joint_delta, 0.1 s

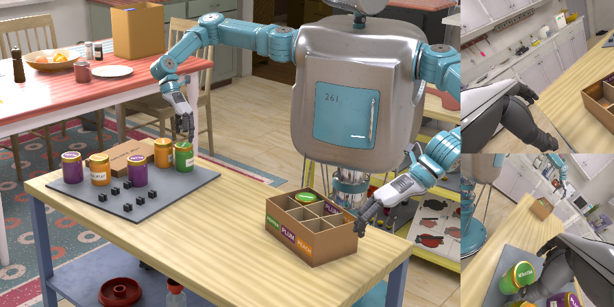R joints 88 107 -97 107 125 -59 -74, 312 -469 134, 0 0 -100, 52 85 0, 50, tips 15 3 124, 15 91 126, 6 44 74. L joints 86 44 -81 66 105 -48 -13, 647 244 172, -3 -27 -96, -87 47 -11, 84, tips 15 3 124, 21 -96 125, 4 -96 125. Torso joints 302. Base. Camera 1831 510 854, -81 -43 -40, -47 88 1

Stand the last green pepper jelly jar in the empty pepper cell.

R499500498498501504501501t500500500i500500500m500500500 L500500500500500500500499t500500500i500500500m500500500 B500500500
